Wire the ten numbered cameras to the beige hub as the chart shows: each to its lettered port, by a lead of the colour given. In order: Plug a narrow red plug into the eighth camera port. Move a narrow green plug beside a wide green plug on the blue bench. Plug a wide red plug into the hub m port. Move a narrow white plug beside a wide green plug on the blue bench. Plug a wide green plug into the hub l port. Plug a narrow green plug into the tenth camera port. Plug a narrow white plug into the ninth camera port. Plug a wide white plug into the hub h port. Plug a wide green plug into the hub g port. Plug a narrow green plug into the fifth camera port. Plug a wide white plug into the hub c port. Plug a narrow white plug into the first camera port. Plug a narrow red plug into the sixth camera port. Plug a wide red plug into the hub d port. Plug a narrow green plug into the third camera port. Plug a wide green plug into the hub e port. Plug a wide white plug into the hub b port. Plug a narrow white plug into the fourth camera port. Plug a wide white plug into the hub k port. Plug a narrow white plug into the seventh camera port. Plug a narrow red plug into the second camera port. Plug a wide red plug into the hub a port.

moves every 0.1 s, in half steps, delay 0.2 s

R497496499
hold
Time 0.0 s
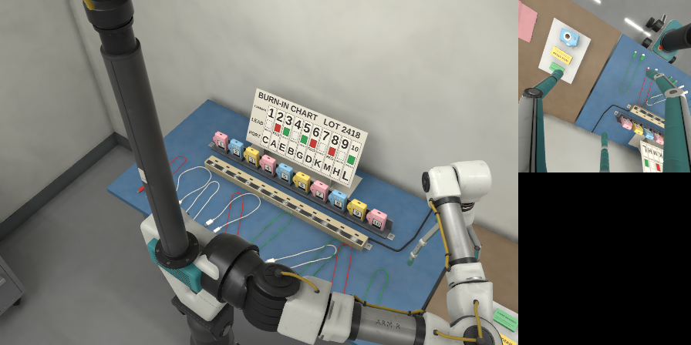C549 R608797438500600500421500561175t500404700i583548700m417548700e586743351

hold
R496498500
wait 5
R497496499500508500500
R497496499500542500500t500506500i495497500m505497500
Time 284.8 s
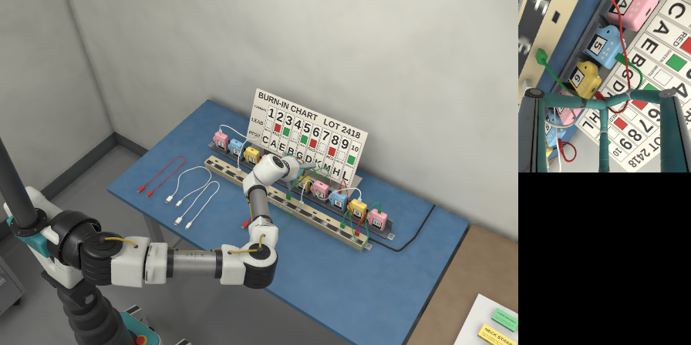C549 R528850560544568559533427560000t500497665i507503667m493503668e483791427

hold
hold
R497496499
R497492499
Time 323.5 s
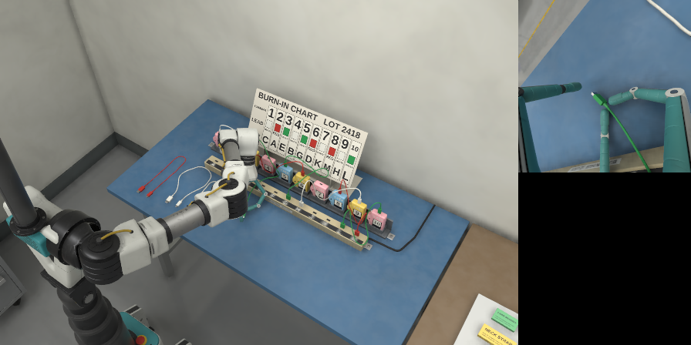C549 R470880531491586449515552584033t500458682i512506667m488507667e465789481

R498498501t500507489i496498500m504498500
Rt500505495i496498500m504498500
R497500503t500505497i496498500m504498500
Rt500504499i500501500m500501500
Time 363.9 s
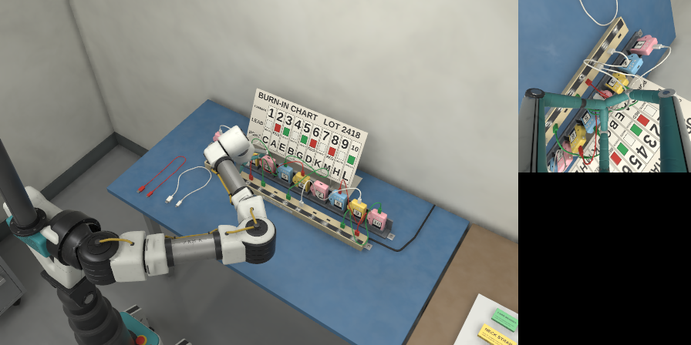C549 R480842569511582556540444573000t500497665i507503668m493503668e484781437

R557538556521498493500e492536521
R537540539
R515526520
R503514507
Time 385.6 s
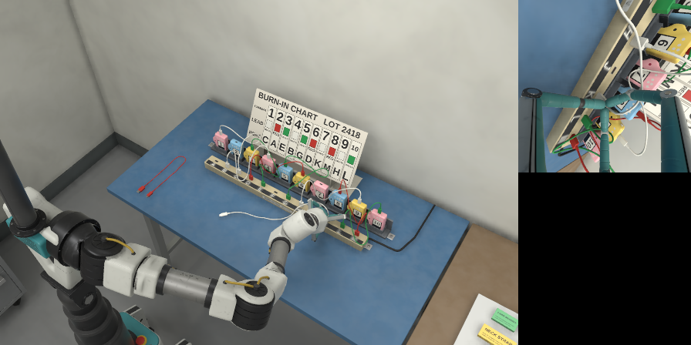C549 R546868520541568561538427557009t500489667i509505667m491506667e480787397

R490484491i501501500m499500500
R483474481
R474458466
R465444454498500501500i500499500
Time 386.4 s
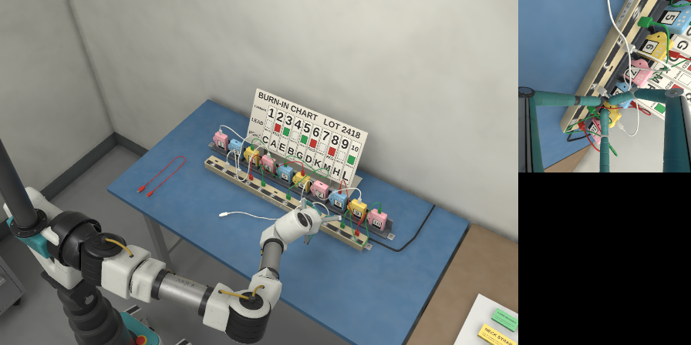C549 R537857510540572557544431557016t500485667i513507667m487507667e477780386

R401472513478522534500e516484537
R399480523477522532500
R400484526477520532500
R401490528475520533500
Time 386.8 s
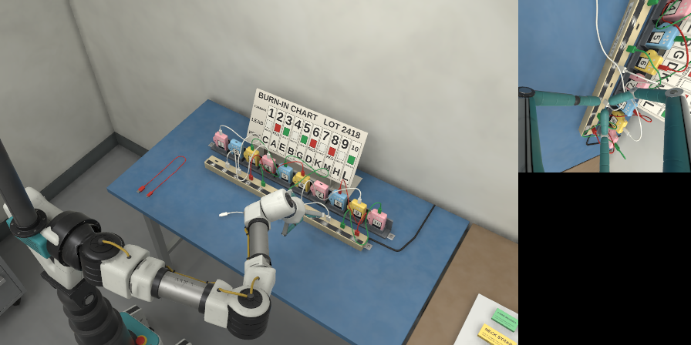C549 R517852511529587540566451557016t500485667i513507667m487507667e479778391

R403492532475520533500
R404496536477522532500
R405500537478522534500
R405504537478522534500
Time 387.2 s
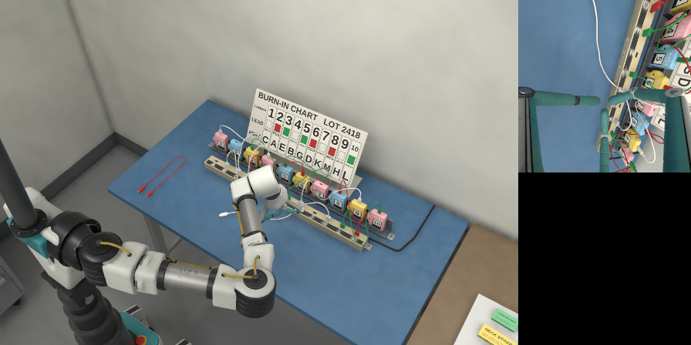C549 R502852515517595526579471554016t500485667i513507667m487507667e483777405

R406508539478522534500
R406514539477522532500e504500590
R408518540479522531500e501502587
R410522539479520531500e498506584
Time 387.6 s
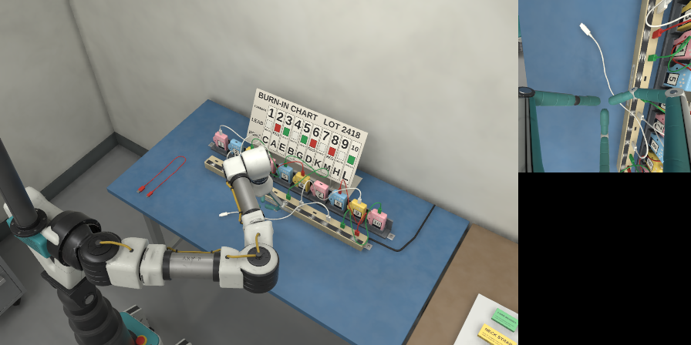C549 R482855522497599510590499543016t500485667i513507667m487507667e485777421

R414530538480520533500
R418538538480520533500
R426550535479522531500
R435558531481520530500
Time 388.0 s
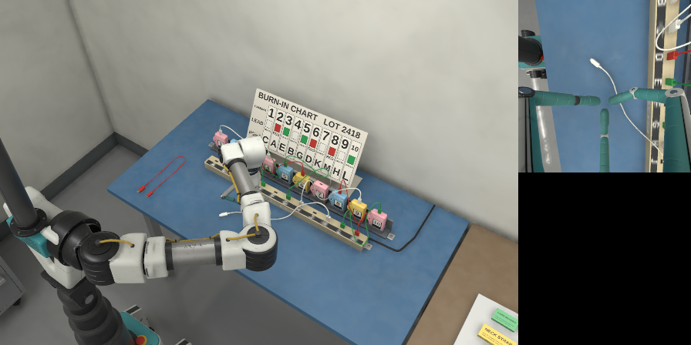C549 R467860527480598500593519532016t500485667i513507667m487507667e484779436

R455562522485516522500
R473558512492508512500
R485540505
hold
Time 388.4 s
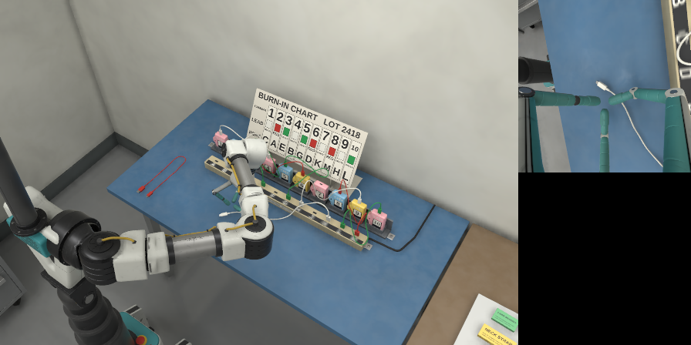C549 R457871532465593492591536519016t500485667i513507667m487507667e481786446

hold
hold
R500498500500502500500
hold
hold
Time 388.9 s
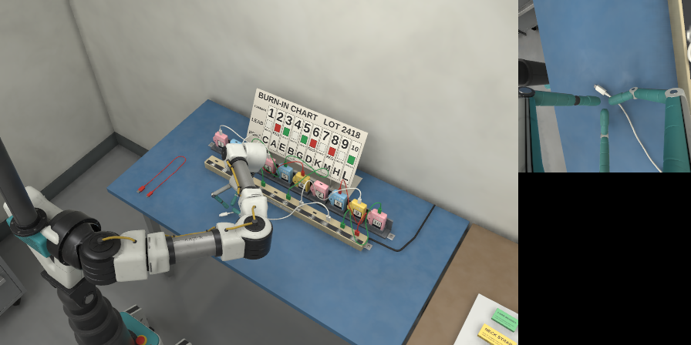C549 R457873532465593493591536520016t500485667i513507667m487507667e481787446

R497496499t500502502
hold
Rt500497503
Rt500492503
Rt500492503
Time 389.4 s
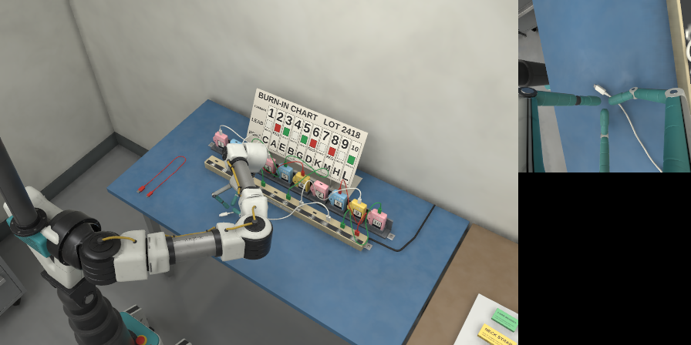C549 R457873532465593493591536519016t500486670i513507667m487507667e481787446

Rt500492503
Rt500492503
Rt500492503
Rt500491503
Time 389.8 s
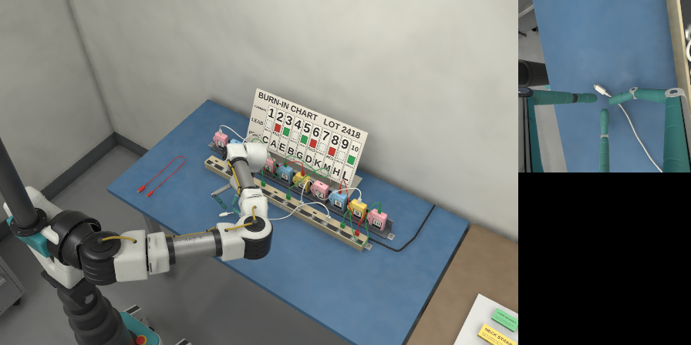C549 R457873532465593493591536519023t500475674i513507667m487507667e481787446

Rt500491502
Rt500493502
Rt500495502
Rt500497502
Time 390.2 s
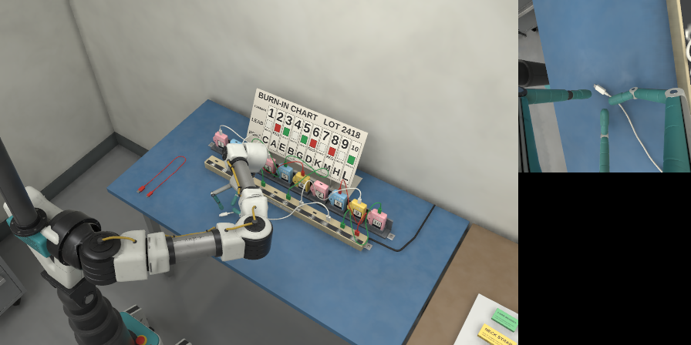C549 R457873532465593493591536519031t500463677i513507667m487507667e481787446

R494502501500498500500t500497502
R481528502499498503500t500497502e495512509
R470556500500496504500t500497502e491524515
R471558499t500497502
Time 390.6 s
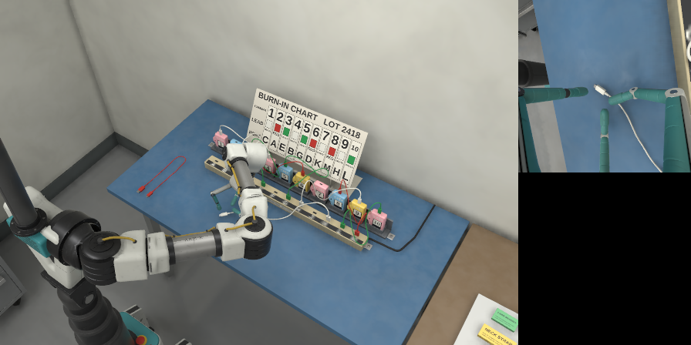C549 R456874532464593493591536519034t500459680i513507667m487507667e481788447

R484540498t500497502
R493516499t500496502
Rt500496502
Rt500496502
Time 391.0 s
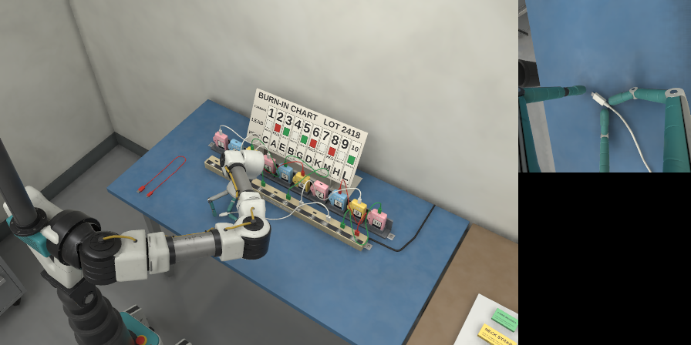C549 R453882532463593492590538521037t500454683i513507667m487507667e480791449

Rt500496502
Rt500496502
Rt500515493i498500501m502500501
R497500499t500519486i496499501m504498501
Rt500516486i496498501
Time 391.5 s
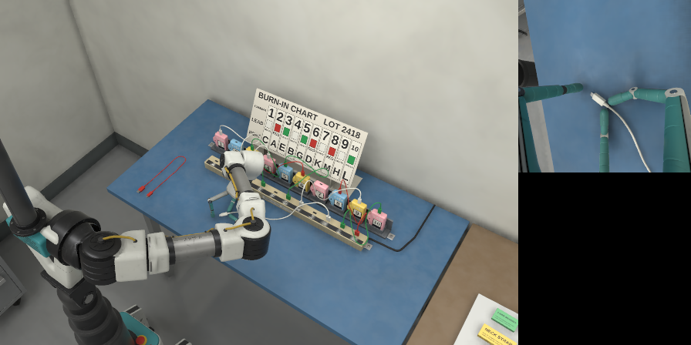C549 R453882532463593492590538521032t500459681i512506667m488506667e480791448

R498500501t500507490i496498500m504498500
R500500500t500505495i496498500m504498500
Rt500504498i496498501m504498501
Rt500505500i500501501m500501501
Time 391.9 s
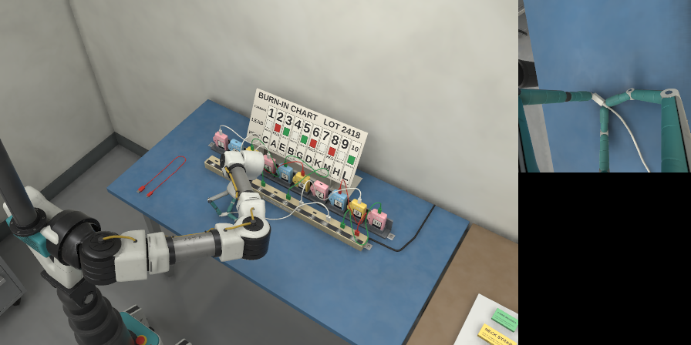C549 R453883532463593492590538521018t500471668i508503667m492503667e480791449

R499500498t500505500m499502500
R500500500t500505500
R500496500t500505500i500502500
R500488500t500505500
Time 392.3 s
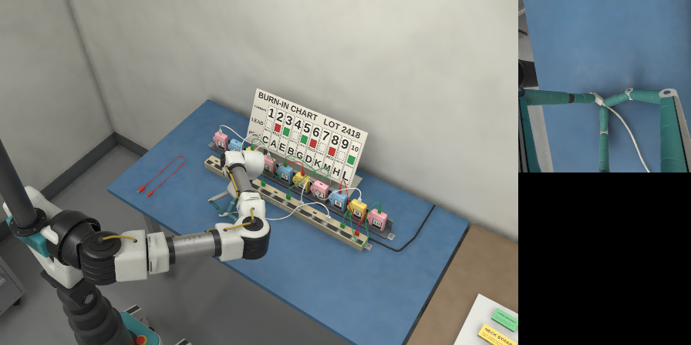C549 R454883532463593492590538521013t500478667i508503667m492503667e480791449

R500478500t500505500
R500466500t500505500
R503456501t500505500
R507448501t500505500
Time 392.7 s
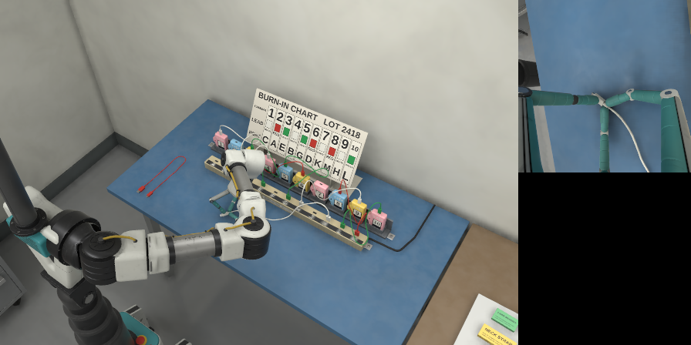C549 R454880532463593492590538521010t500484667i508505668m492505667e480790448

R512446501t500505500
R512450501t500505500
R509466500t500505500
Rt500505500
